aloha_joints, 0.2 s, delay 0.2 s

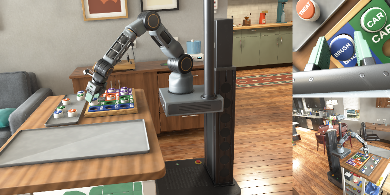R joints -27 32 101 -46 39 -86, 558 162 890, 45 -28 -85, -53 -85 0, 45. Torso joints 440. Base. Camera 337 1562 1291, -4 -96 -29, -100 6 -7
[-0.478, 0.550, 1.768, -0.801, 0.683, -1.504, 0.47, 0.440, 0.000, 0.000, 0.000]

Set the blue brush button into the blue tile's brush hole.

[-0.479, 0.561, 1.768, -0.806, 0.677, -1.494, 0.37, 0.440, 0.000, 0.000, 0.000]
